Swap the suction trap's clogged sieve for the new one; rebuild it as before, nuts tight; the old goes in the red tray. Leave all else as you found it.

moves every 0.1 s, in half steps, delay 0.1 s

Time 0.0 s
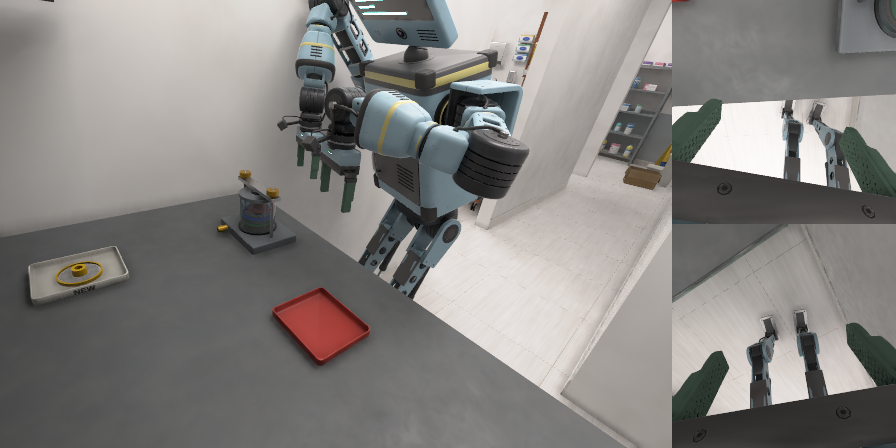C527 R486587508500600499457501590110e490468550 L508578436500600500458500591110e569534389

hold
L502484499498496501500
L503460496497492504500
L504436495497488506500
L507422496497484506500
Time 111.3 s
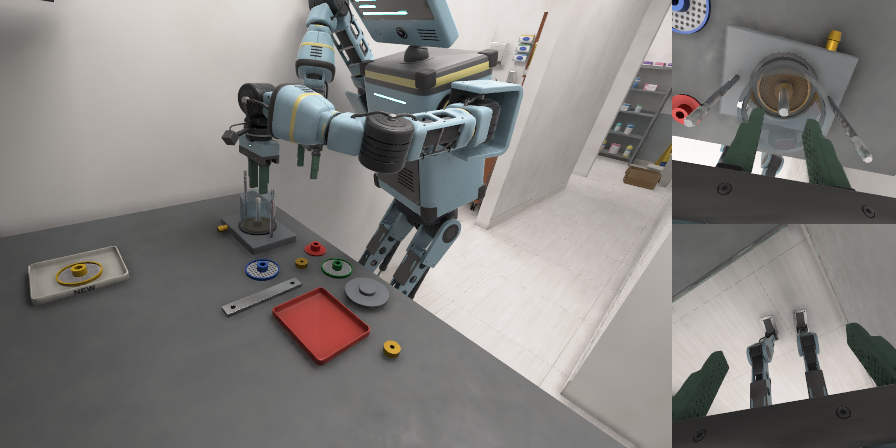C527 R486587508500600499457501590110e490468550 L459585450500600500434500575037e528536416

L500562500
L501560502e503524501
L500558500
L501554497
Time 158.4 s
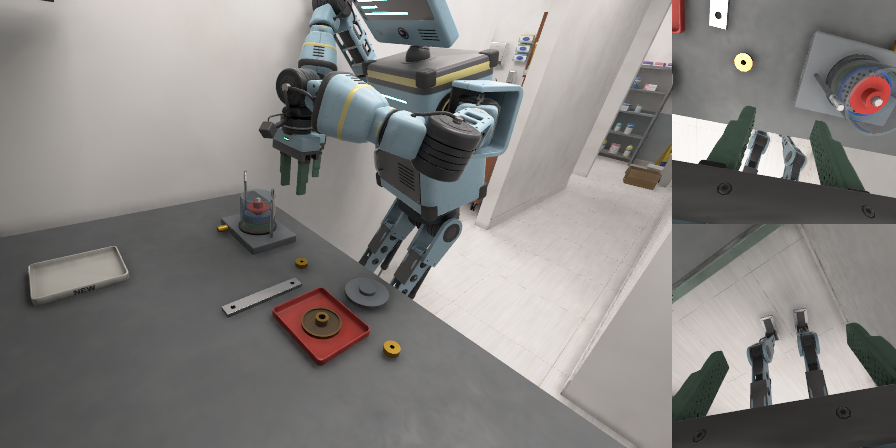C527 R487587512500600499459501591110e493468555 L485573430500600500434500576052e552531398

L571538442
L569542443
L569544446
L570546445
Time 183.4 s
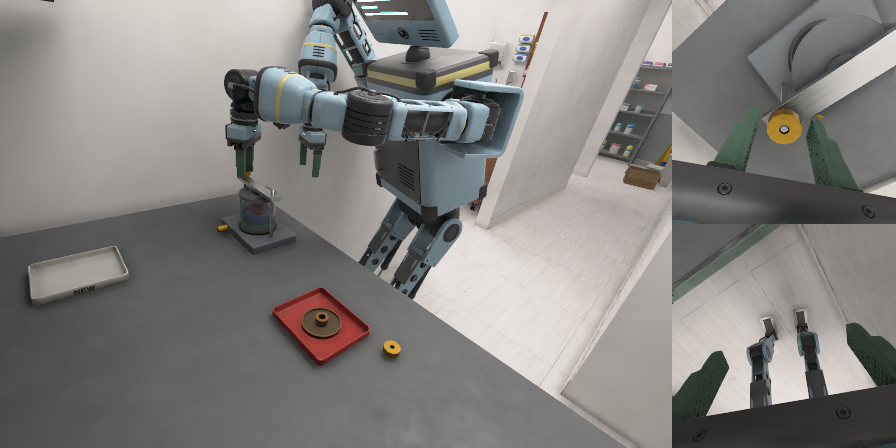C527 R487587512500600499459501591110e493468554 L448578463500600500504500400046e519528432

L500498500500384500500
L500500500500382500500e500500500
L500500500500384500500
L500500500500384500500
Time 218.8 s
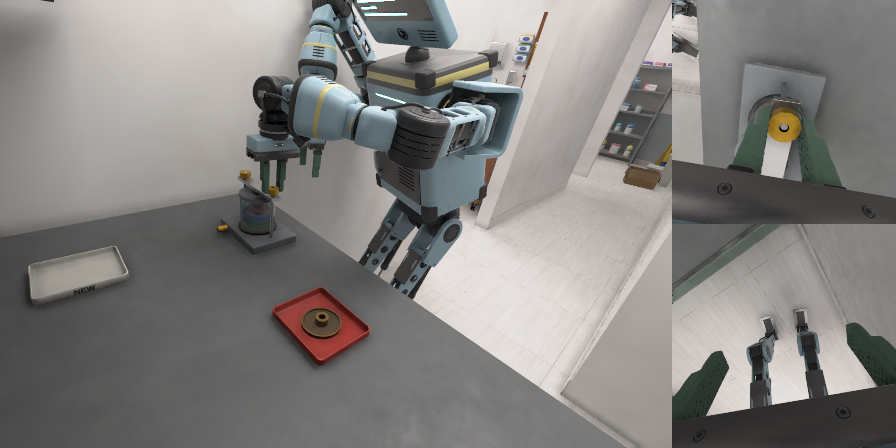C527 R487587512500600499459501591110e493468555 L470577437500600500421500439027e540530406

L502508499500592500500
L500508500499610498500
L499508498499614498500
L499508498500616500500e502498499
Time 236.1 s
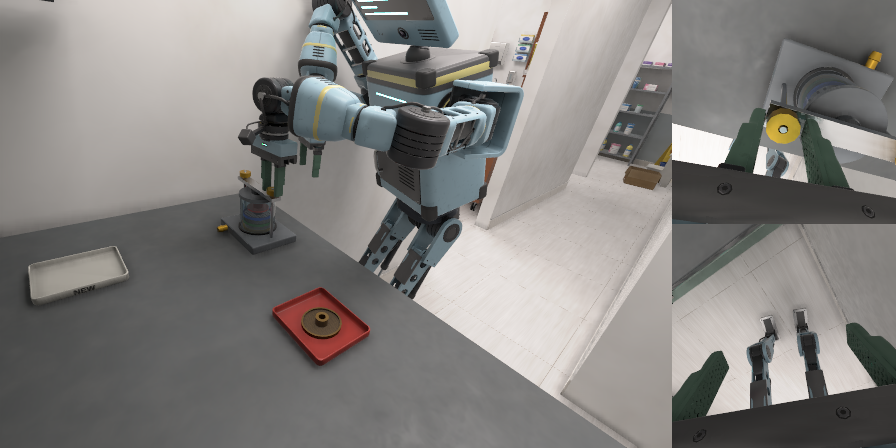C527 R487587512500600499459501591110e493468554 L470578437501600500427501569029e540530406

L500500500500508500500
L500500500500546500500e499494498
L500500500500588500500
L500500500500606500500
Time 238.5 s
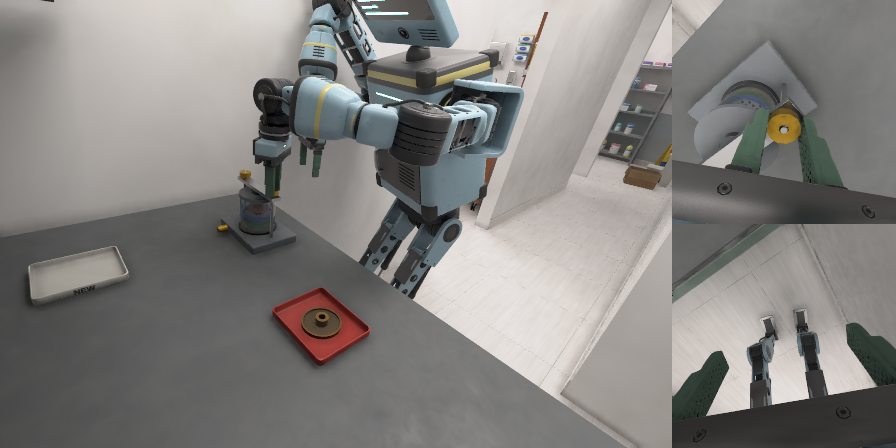C527 R487587512500600499459501591110e493468554 L471578437500600500478500403029e541528406

hold
L498500501500498500510
L498500501500498500506
hold
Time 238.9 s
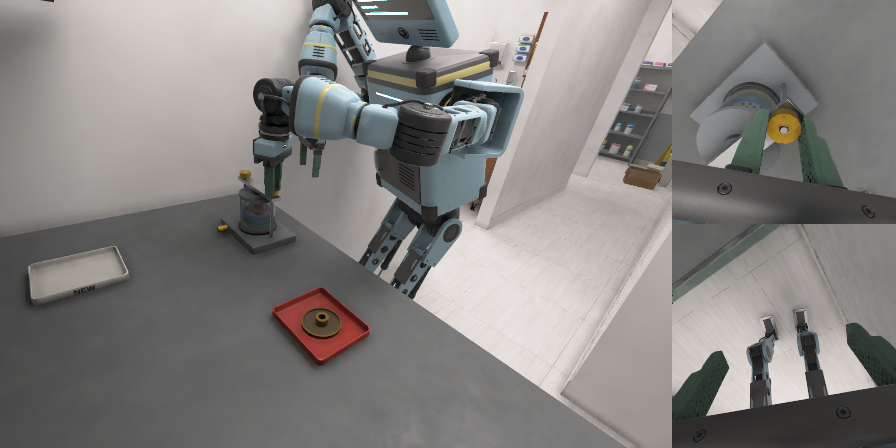C527 R487587512500600499459501591110e493468554 L471578437500600500477500403031e541528406

hold
L500500500500492500511
L500500500500452500500
L502500499500406500500e499498498
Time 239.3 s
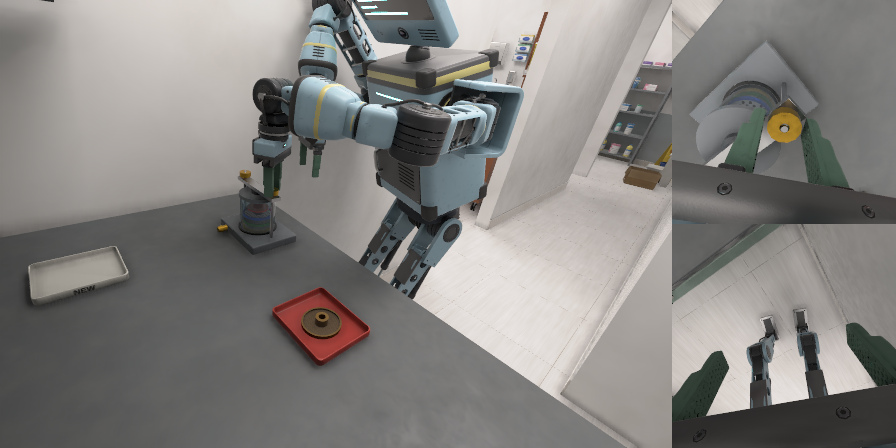C527 R487587512500600499459501591110e493468554 L470578437500600500479500402041e541528406

L502500499500386500500
L500500500498384501500
L500498500498384501500e498498501
L500500500500384500500
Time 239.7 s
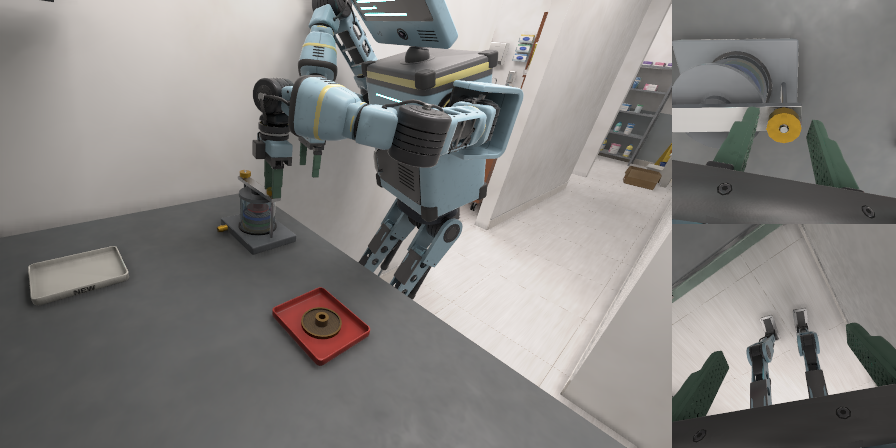C527 R487587512500600499459501591110e493468555 L470578437500600500555500416046e541529405

L500500500500384500500
L500500500500384500500e501498502
L500500500501384502500
L500500500501384502500
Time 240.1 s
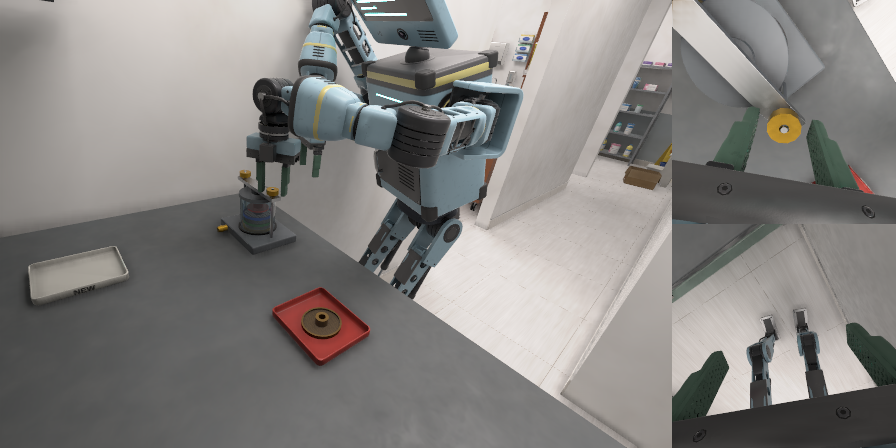C527 R487587512500600499459501591110e493468555 L470578437500600500599500489046e541529406

L502504499500384500500e497500499
L500500500500384500500
L500498500500384500500
L500498500500382500500
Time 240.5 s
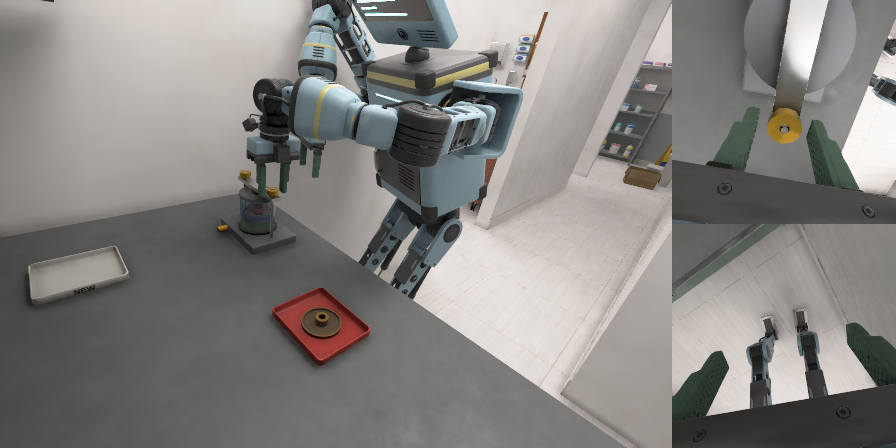C527 R487587512500600499459501591110e493468555 L470579437500600500571500570046e541529405

L500500500500382500500e499498503
L498500501500384500500
L498500501500384500500
L502504499500390500500e501500497
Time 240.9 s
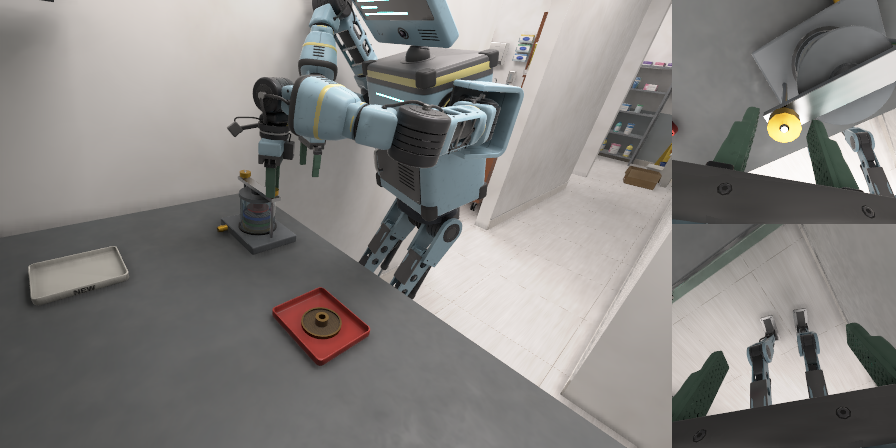C527 R487587512500600499459501591110e493468554 L470578437500600500490500600046e541529406

L500498500499410503500
L500498500498438501460
L500498500500468500460
L500502500500490500463
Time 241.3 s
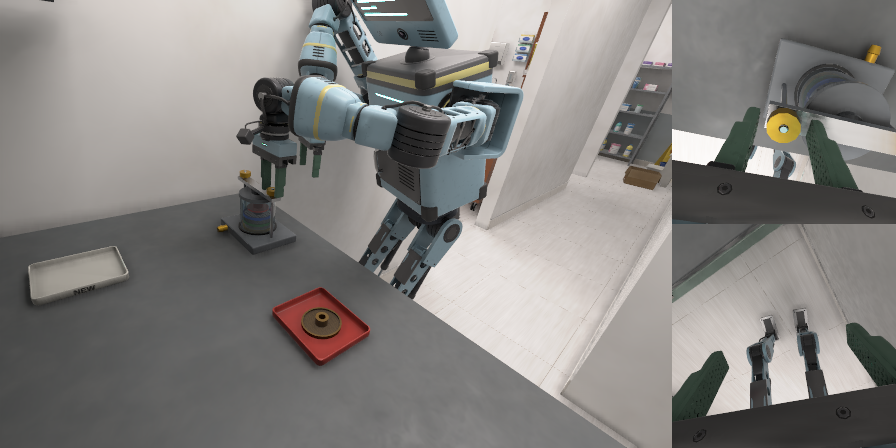C527 R487587512500600499459501591110e493468555 L470578437500600499428501570031e540529406

hold
L500502500500508500500
L500502500500548500500
L500502500502588499500
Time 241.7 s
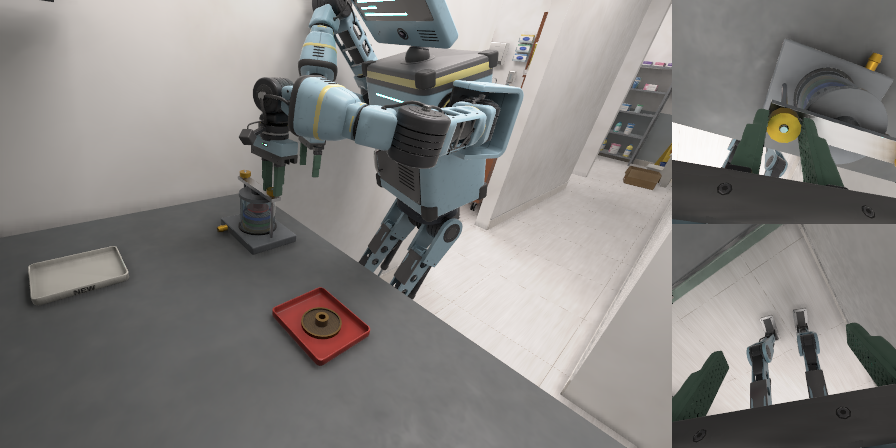C527 R487587512500600499459501591110e493468555 L470578437500600499432501573029e541529406

L500502500502606499500e500496500
L500502500500610500500
L500502500500610500500
L500502500499610498500
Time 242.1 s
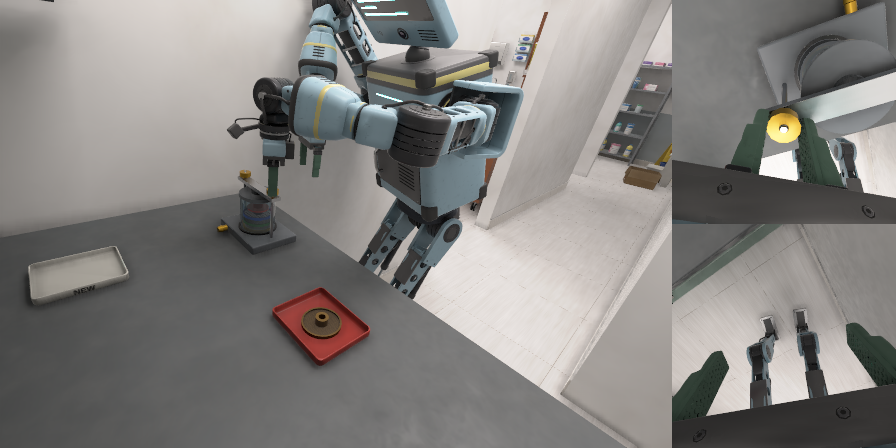C527 R487587512500600499459501591110e493468555 L470578437500600500494500600029e541529406

L500502500499610498500e500496500
L500502500499610498500
L500502500502610499500
L500502500501610497500e500498500
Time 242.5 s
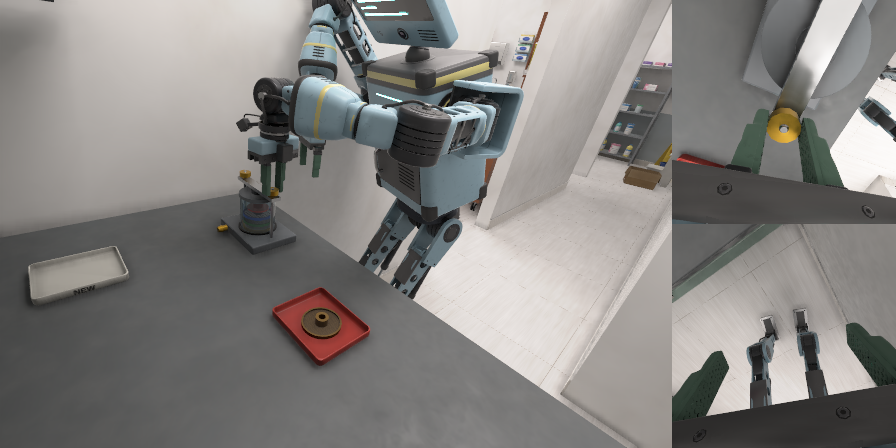C527 R487587512500600499459501591110e493468555 L470578437500600500571500571029e541529406

L500502500499610498500
L500502500499610498500
L500502500499610498500
L500502500499612498500e500496500
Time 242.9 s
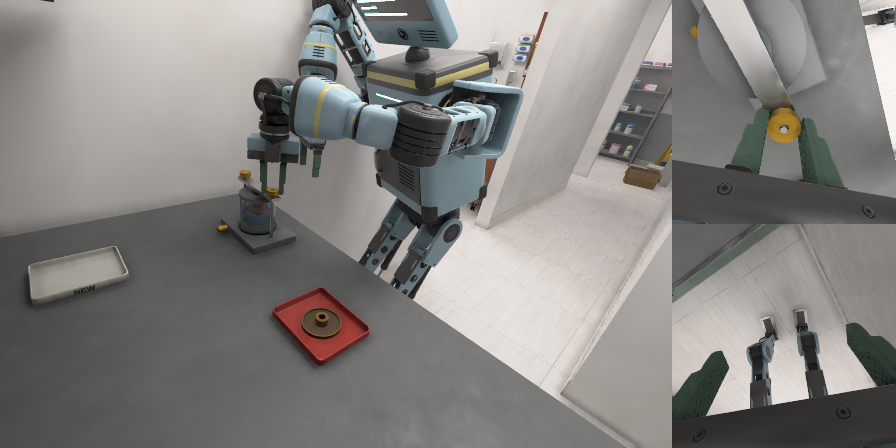C527 R487587512500600499459501591110e493468555 L470578437500600500600500495029e541529405

L500502500501612497500
L500502500499610498500
L499502498499610498500e499496503
L500502500499608498500
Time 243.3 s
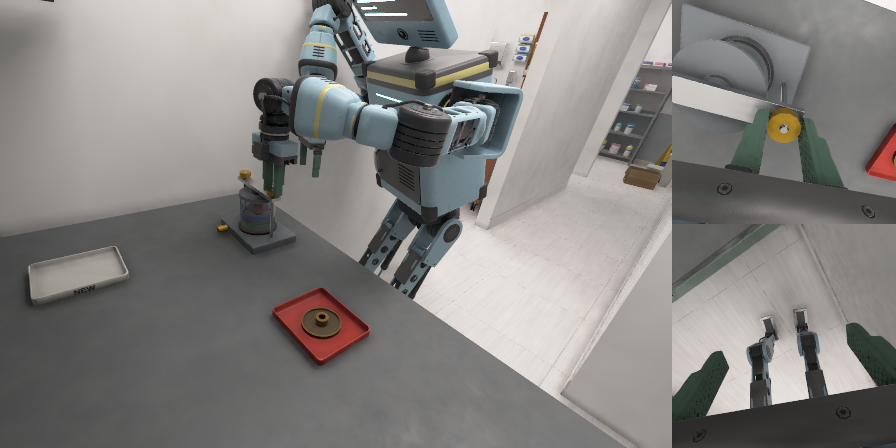C527 R487587512500600499459501591110e493468555 L471578437500600500563500422029e541529405

L500502500499608498500
L500502500500602500500
L498502501500564500500
hold
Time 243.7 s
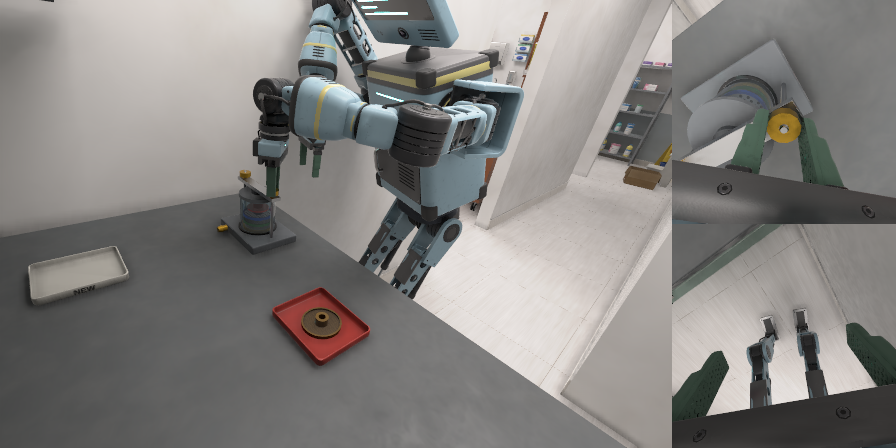C527 R487587512500600499459501591110e493468554 L471578437500600500487500401029e541529405

hold
L500502500500500500500
L500502500500500500510
L500502500500500500506
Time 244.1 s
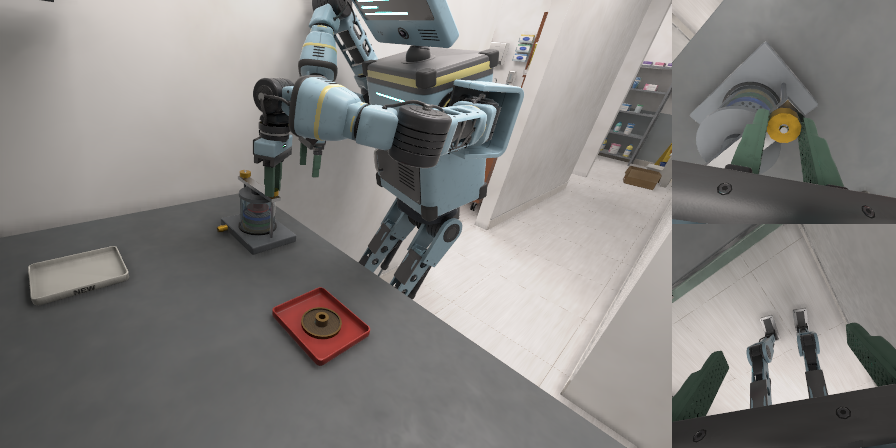C527 R487587512500600499459501591110e493468554 L471578437500600500477500403029e541529406

hold
hold
L500498500500492500511
L500500500500450500500e500492500
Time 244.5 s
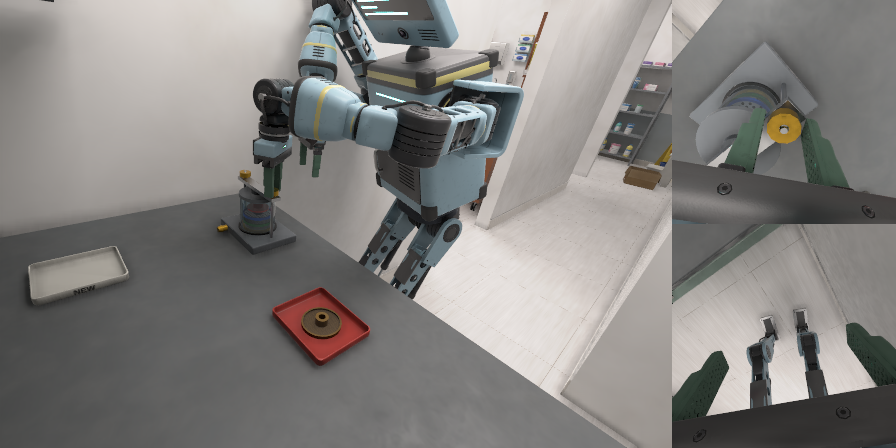C527 R487587512500600499459501591110e493468554 L471579437500600500478500403035e541529406

L500500500500406500500
L500498500498388501500
L500500500498386501500
L498500501501384502500e499498498
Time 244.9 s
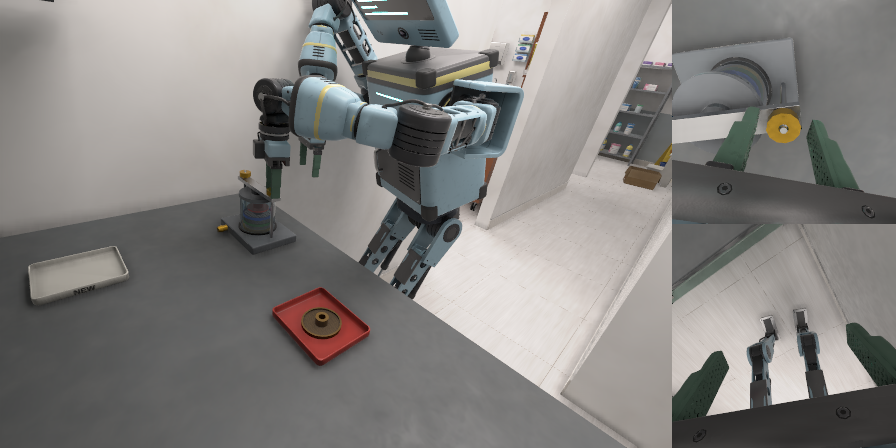C527 R487587512500600499459501591110e493468554 L471578437500600500545500411046e541529406

L500500500501382502500
L500500500500384500500
L500498500500384500500e499498503
L500502500500384500500
